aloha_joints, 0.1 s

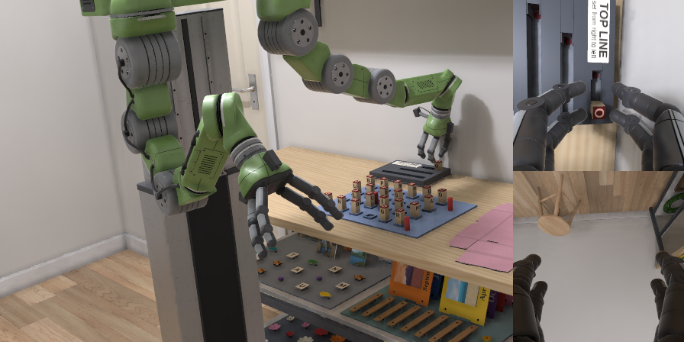R joints 8 -18 53 101 150 111 49, 566 -238 1083, 71 0 -71, 0 100 0, 126, tips 18 -74 147, 18 74 147, -18 74 147, -18 -74 147. L joints 87 44 13 30 131 96 -19, 23 812 873, -34 13 -93, -6 99 16, 28, tips 18 22 147, 18 -22 147, -18 -22 146, -18 22 146. Torso joints 761. Base. Camera 1406 -957 1518, -76 58 -28, 63 77 -10
[1.525, 0.767, 0.223, 0.523, 2.281, 1.676, -0.336, 0.22, 0.018, 0.022, 0.147, 0.018, -0.022, 0.147, -0.018, -0.022, 0.146, -0.018, 0.022, 0.146, 0.137, -0.321, 0.919, 1.766, 2.611, 1.931, 0.848, 1.00, 0.018, -0.074, 0.147, 0.018, 0.074, 0.147, -0.018, 0.074, 0.147, -0.018, -0.074, 0.147, 0.761, 0.000, 0.000, 0.000]

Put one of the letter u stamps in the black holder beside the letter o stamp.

[1.536, 0.508, 0.458, 0.694, 2.203, 1.862, -0.481, 0.22, 0.018, 0.022, 0.146, 0.018, -0.022, 0.147, -0.018, -0.022, 0.146, -0.018, 0.022, 0.146, 0.140, -0.320, 0.919, 1.766, 2.615, 1.932, 0.847, 1.00, 0.018, -0.074, 0.147, 0.018, 0.074, 0.147, -0.018, 0.074, 0.147, -0.018, -0.074, 0.147, 0.761, 0.000, 0.000, 0.000]
